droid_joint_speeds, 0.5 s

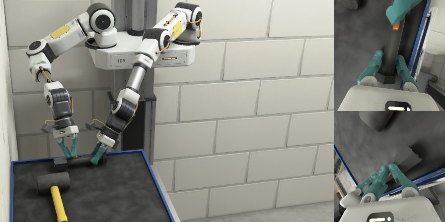R joints 88 116 79 97 63 -49 44, 520 -351 52, 56 13 -82, -39 -83 -40, 0. L joints -43 90 -7 40 57 26 88, 512 -273 24, 21 -56 -80, -98 -7 -20, 27. Torso joints 896. Camera 1961 -462 930, -86 26 -44, 26 96 5

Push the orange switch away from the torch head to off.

[0.00, 0.04, 0.02, 0.03, -0.05, -0.03, 0.03, 1.00, 0.00, 0.01, 0.00, -0.01, 0.00, 0.01, 0.01, 1.00, 0.001]
